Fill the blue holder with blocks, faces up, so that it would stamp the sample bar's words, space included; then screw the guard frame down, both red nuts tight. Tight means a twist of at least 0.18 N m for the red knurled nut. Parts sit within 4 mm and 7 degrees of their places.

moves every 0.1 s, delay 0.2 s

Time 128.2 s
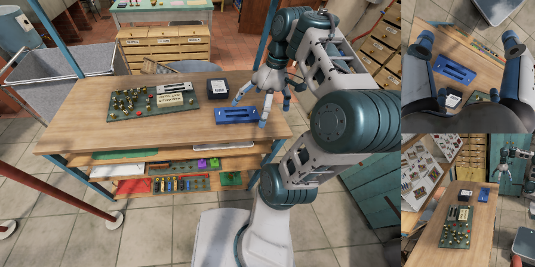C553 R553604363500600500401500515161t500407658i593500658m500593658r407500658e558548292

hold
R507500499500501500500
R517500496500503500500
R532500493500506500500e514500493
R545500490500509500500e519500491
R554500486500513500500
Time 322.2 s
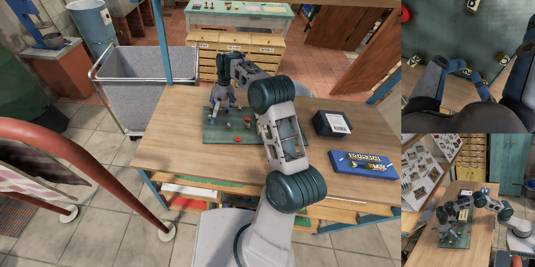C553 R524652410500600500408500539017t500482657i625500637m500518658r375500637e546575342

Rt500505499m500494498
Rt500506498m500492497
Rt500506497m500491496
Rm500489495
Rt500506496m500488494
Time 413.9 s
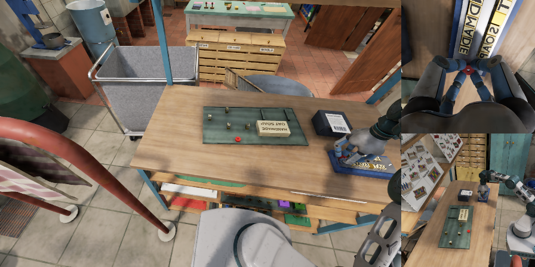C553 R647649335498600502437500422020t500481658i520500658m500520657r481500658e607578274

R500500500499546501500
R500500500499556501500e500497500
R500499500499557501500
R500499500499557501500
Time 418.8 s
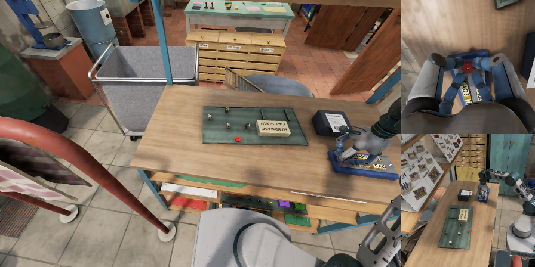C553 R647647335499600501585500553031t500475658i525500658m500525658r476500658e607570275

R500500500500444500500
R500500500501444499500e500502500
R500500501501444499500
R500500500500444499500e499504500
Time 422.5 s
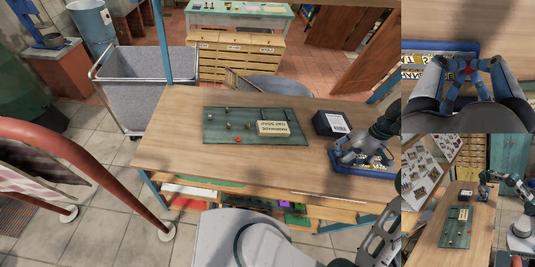C553 R647649335500600501446499584020t500481657i520500658m500520658r481500657e607572275

R500499500499556501500
R500499500500556500500e500498500
R500499500500556500500
R500499500500556500500
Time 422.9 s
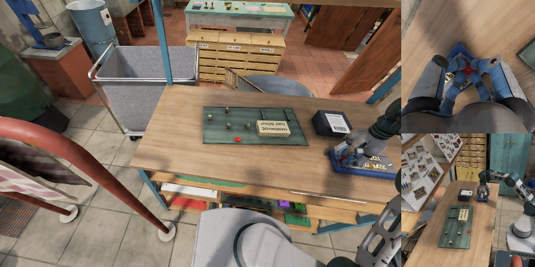C553 R647650334499600500527500596020t500481657i520500658m500519658r481500657e607572276

R500499501500556501500e501500499
R500499501500556501500
R500499500500556500500
R500499501500556500500e499499499
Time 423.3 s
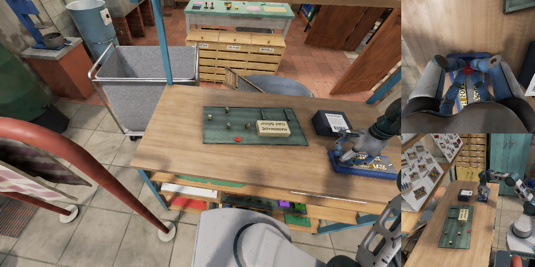C553 R647650334499600501589500545020t500481657i519500658m500519658r481500657e607572275

R500499500500557500500
R500499500500557501500
R500499500499556501500e501501500
R500499500499556501500
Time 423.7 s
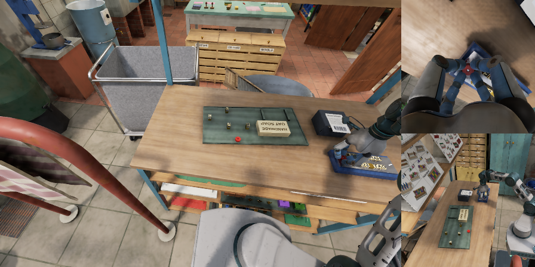C553 R647649335500600501593501464020t500481657i519500658m500519658r481500657e607571276

R500499500500556500500
R500499500500556500500
R500499500500556500500e500499500
R500499500499553500500
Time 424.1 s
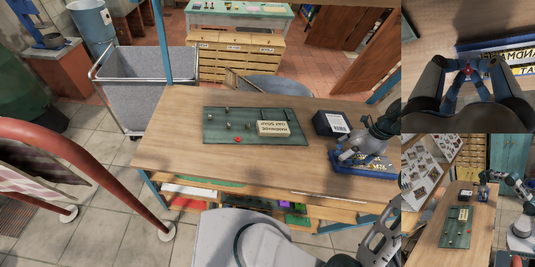C553 R647650335499600501536501407020t500481657i519500658m500519658r481500657e607570276

R500499500500533500500
R500499500500512500500
Rt500505498i489500495m500489495r510500496
Rt500504498i491500496m500491496r508500497
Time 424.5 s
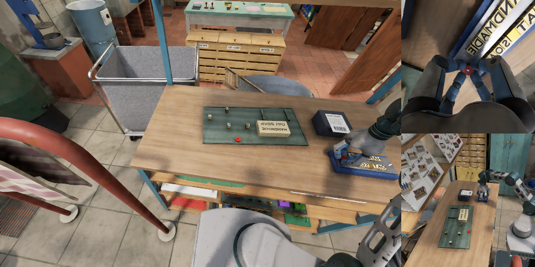C553 R647650334499600501467500405020t500481657i519500658m500520658r481500657e607570276

hold
Rr508500496
hold
hold
R500498500
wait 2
R500499500500499500500t500503499i493500497m500493497r506500498
R500499500500497500500t500501499i498500499m500498499r502500499
R500498500500488500500t500499500i501500500m500501500r499500500
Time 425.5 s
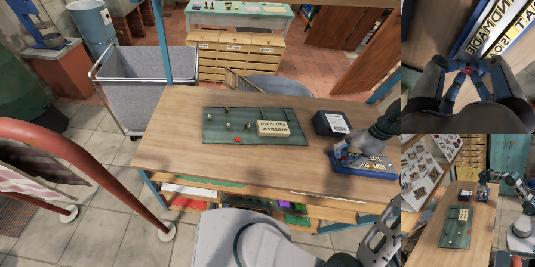C553 R647650334499600501466500406021t500480657i520500658m500520658r480500657e607570276

R500498500500477500500t500497500i503500500m500503500r497500500
R500496500500463500500t500496500i503500500m500503500r497500500e499503498
R500494500500451499500t500498500
R500495500500445499500t500499500i503500500m500502500
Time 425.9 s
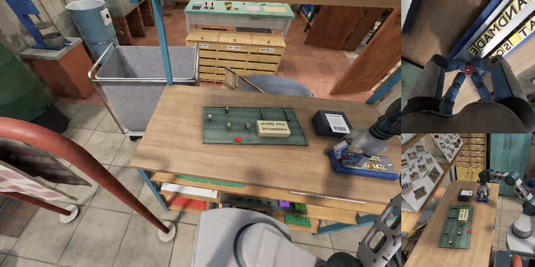C553 R647649335499600501484501401025t500479657i522500658m500522658r478500658e607570276

R499498500500443500500i502500499
R499500500500443500500t500499500m500501499e500504499
R500500500500444500500
R500500499500444500500
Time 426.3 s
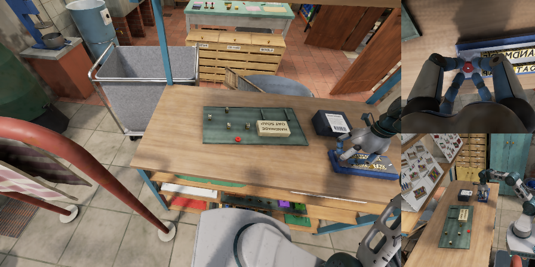C553 R647647335500600500557500418029t500476657i525500658m500524658r476500658e607569276

R500501500500443500500
R500500500501444500500i499500500e501502499
R500499500501444500500
R500500500500444500500
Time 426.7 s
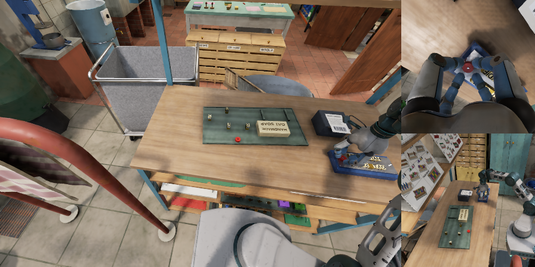C553 R647648334500600500599500488031t500475657i525500657m500525657r476500658e607570275

R500500500500444500500e501501501
R500500500500444500500
R500500500500444499500e499503501
R500500501500444499500
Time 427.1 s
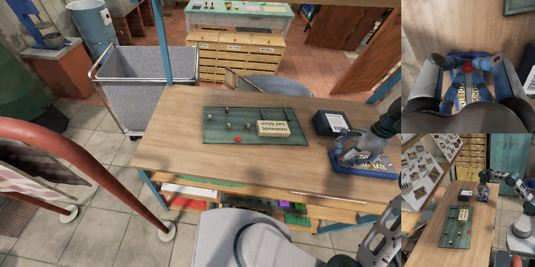C553 R647647334499600501576500565031t500475657i524500657m500525657r476500658e607571275

R500500500500444500500
R500500500500443500500e500502500
R500500500501443500500
R499500500501444499500
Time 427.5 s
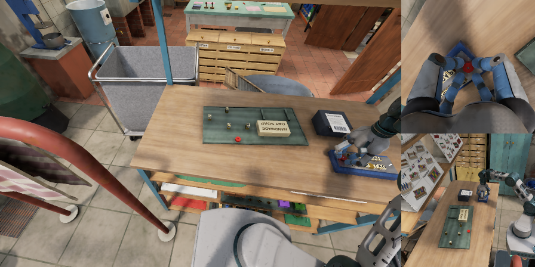C553 R647647335499600500502500600031t500475657i524500657m500525657r476500658e607571276

R500500500500444499500e498503499
R500500500500444499500
R500500500500444500500
R499500500500444500500e500502500
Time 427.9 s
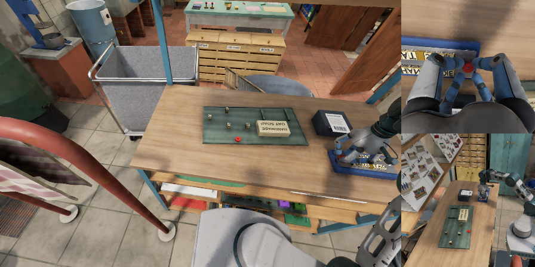C553 R647647335499600501427499568031t500475657i524500657m500525657r476500658e607572275

R500500501500444500500
R500499500501444500500
R500500500501446500500
R500504499500457499500e499504500
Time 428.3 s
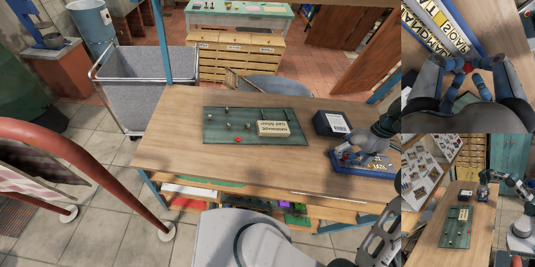C553 R647647335499600500400499492031t500475657i524500657m500525657r476500658e607573275

R500506500500471499500
R499505500500485500500
hold
hold
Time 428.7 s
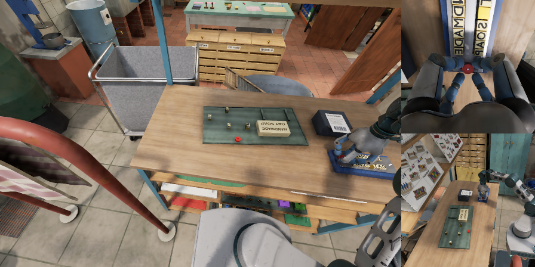C553 R647649335499600500425500434031t500475657i524500657m500525657r476500658e607574275

hold
Rt500504500i496500500m500496500r506500499
hold
Rt500504500i496500500m500496500
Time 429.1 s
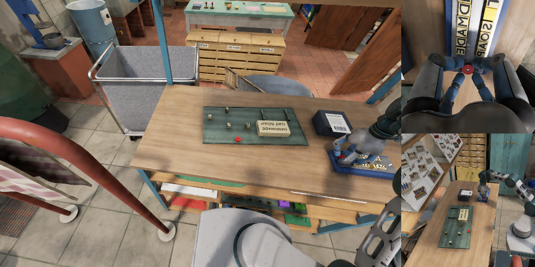C553 R647649334499600500428500431030t500476657i524500657m500525657r476500658e607574275

Rt500499500i501500500m500496500r499500500
Rt500499500i501500500m500496500
Rt500502499i497500499m500498499r504500499
Rt500506498i491500497m500494497r509500497
Rt500509496i487500494m500489494r513500494
R501500500500513500500m500488494r513500494
R501500500500537500500
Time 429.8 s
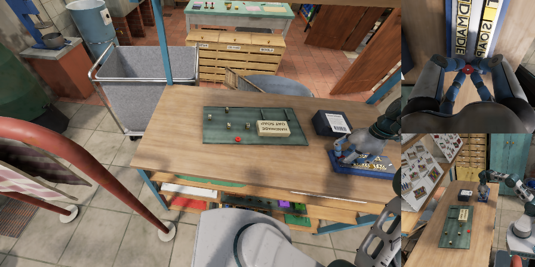C553 R647649334499600500428500431022t500479657i521500657m500520657r480500658e607574275

R500500500500554500500i489500495e500500499
R500500500500560500500m500489495
R500500500499561500500
R501500500499561500500e500500501
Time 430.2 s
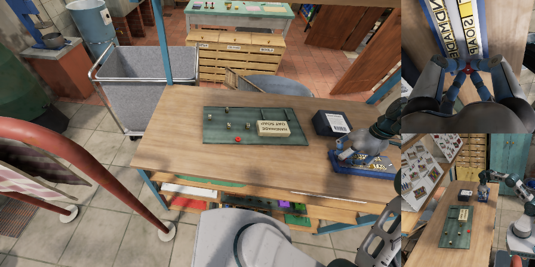C553 R647649334499600501404499471020t500480657i520500657m500519657r481500657e607573275

R500500500500560500500
R500500500500560500500
R500500500500560501500
R500500500500561501500e502500501
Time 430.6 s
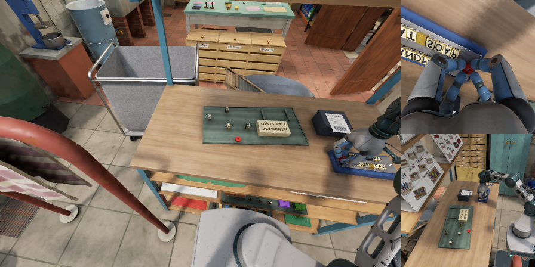C553 R647649335500600501417500557020t500480656i520500657m500519657r481500657e607573275

R500500500499561501500
R500500500499560501500e501502500
R500500500500560500500
R500500499500560500500
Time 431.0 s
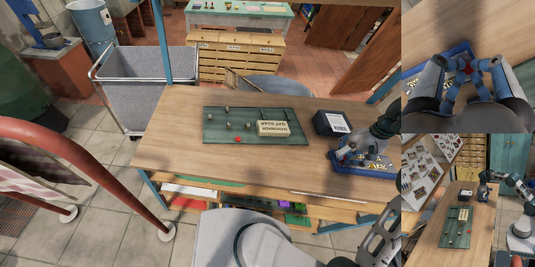C553 R647649335500600501493499600020t500480657i520500657m500519657r481500657e607572276

R500500500500560501500e502501500
R500500500500561501500
R499499500500561500500
R499500500499560500500i489501495m500490495r513501494e499500500
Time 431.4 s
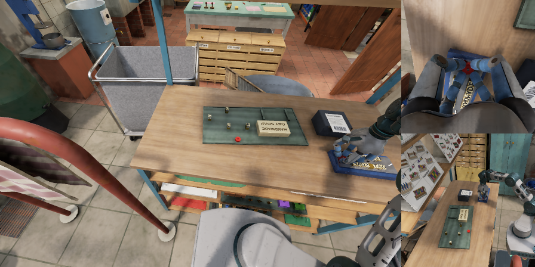C553 R647649334499600500573500568020t500480657i520500657m500519657r481500657e607572275

R499500500500560501500
R500500500500560500500i489501495r513501494
R500500501500560500500i488501495r512501494
R500500501500561500500i488501495r512501494e500499500
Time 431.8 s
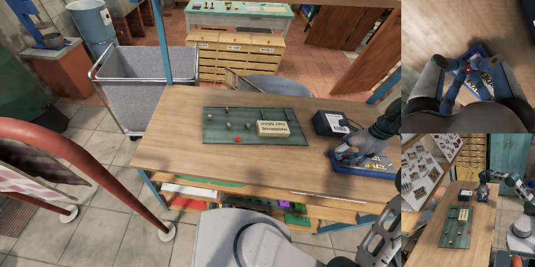C553 R647649334499600500599501485020t500480656i520500657m500519657r481500657e607572276

R500499501500561500500i489501495r513501494
R500499501500560500500i489501495r513501494
R500500501500560500500i489502495r513502494e499501498
R500500500500560500500t500506498i489502495r513502494
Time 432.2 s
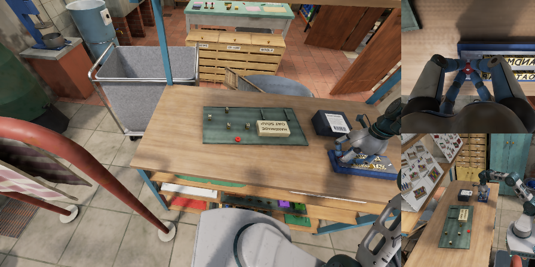C553 R647649335500600500550500413020t500480656i520500657m500519657r481500657e607571276

R500499500500547500500i488502495r513502494
R501500501500524500500i488502495r513502494
Ri488502494r513502493
Ri488502494r513502493
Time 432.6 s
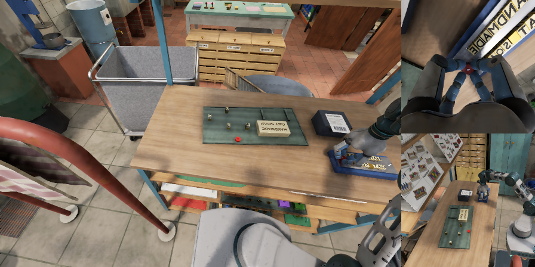C553 R647649334500600500471500404020t500480657i520500657m500519657r481500657e607570276

Ri488502494r513502493
R500500500500499500500t500503499i494501498m500495498r507501497
R500500500500498500500t500499500i501500500m500499500r500500501
R500500500500492500500t500498500i502500500m500502500r498500500
R500500501500483500500t500497500i503500500m500503500r497500500
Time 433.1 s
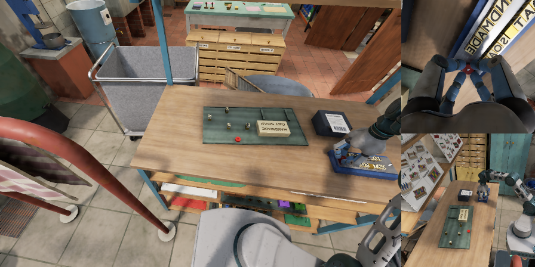C553 R647649334500600500465500406021t500480657i520500657m500519657r481500657e607570276

R500498501500469500500
R500494500500455500500t500499500e499502498
R500494499501447500500i501500500m500501500r498500500e500502497
R500497499501444500500t500499500i501500500m500501500e501502499
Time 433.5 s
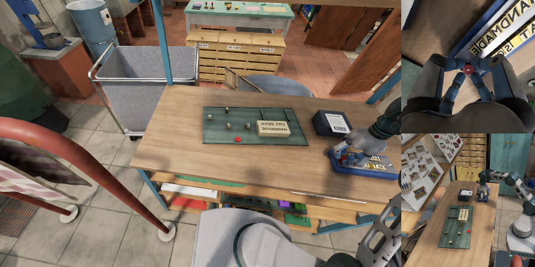C553 R647649335500600500490500400027t500477657i523500657m500522657r478500658e607570276

R501499500500444500500m500502500
R500500500500444499500
R500500500500444499500
R500500500500443500500e500504499
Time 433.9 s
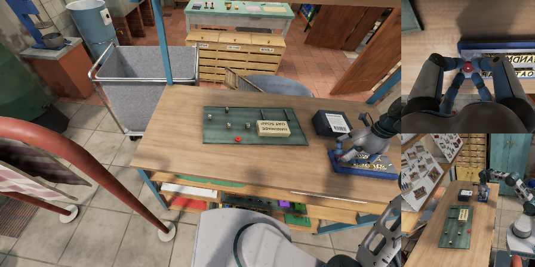C553 R647647335499600501565501424029t500476657i524500657m500523657r476500658e607570275

R500500500500443500500
R500500500500444500500
R499500501500444500500
R500500501500444500500e500501500
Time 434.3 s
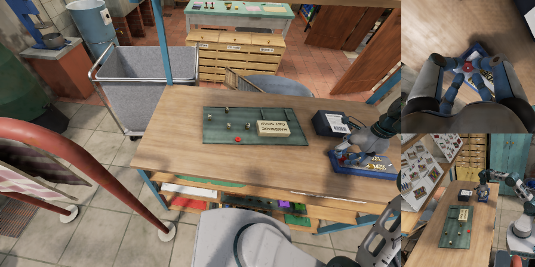C553 R647647334500600500600500498030t500476657i524500657m500525657r476500658e607571275

R500500499500444500500
R500500499500444500500e500504499
R500500501500443500500
R500500500500443499500
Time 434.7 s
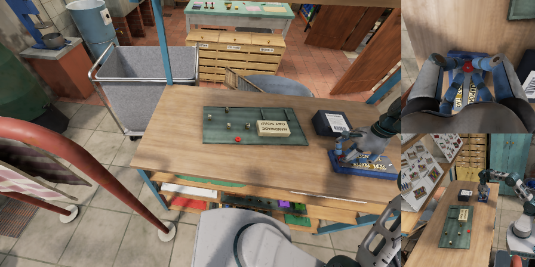C553 R647647334499600500569500573030t500476657i524500657m500525657r476500658e607571275

R500500500501444499500
R499500500500444500500e500503500
R500500500500444500500
R500500500500444500500
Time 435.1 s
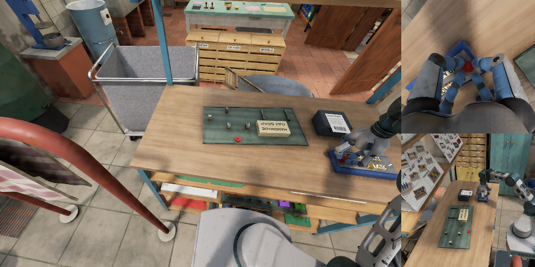C553 R647647334500600501491499600030t500476657i524500657m500525657r476500658e607571275

R500499500500444499500
R500500500500444499500e498503499
R500500500500443500500
R500500500500443500500
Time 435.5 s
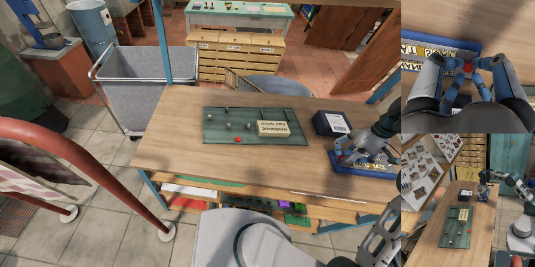C553 R647647334500600500420499561030t500476657i524500657m500525657r476500658e607571275

R500500501501444500500e500501498
R500500500501444500500
R500502499500451499500
R499506500500464499500
